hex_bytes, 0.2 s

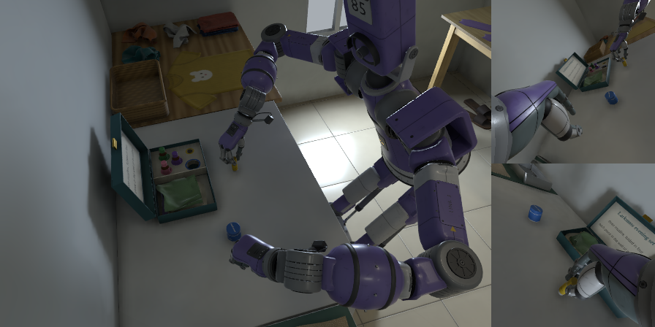R -82 913 896, 0 100 0, -76 0 -65, 10, tips 15 34 125, 25 56 126, 7 62 126, -10 41 63. L -32 783 432, -20 97 17, 75 26 -61, 13, tips 15 -27 124, 15 -67 126, 6 -44 74, -10 -40 66. Base. Camera 971, -3 72 69, 100 5 0

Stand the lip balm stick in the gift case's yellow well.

800800800800800800FFF8008008008008008007FB7F17F18008017E2800800800800800800DBB800800800800800800800800800800800800800800800
